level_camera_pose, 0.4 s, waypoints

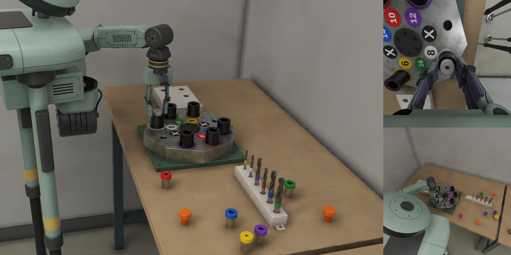R -78 661 1460, 0 100 0, -96 0 -29, 40. Base. Camera 787, 2 44 90, 100 -5 0
R481665615500600500404500471040 B500500500

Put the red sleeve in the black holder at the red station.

R482656607500600500404500471050
